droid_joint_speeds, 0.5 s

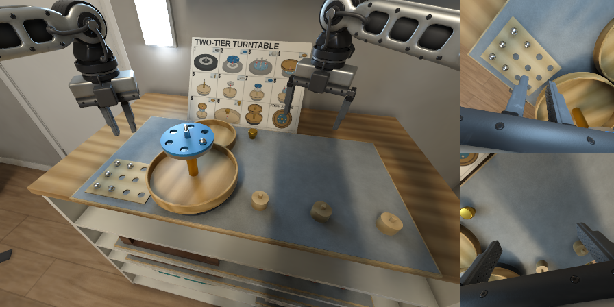R joints 102 36 -94 73 -82 96 -107, 538 -222 172, 0 0 -100, -59 -81 0, 110. L joints 107 38 -104 77 -76 90 -125, 526 227 160, 0 0 -100, 30 -95 0, 27. Torso joints 392. Base. Camera 124 -4 423, 75 -4 -66, -5 -100 0

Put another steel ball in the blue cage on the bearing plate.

[0.00, 0.00, 0.00, 0.00, 0.00, 0.00, 0.00, 0.00, -0.33, 0.05, -0.12, -0.15, -0.15, -0.34, -0.20, 0.76, 0.000, 0.000, 0.000, 0.000]
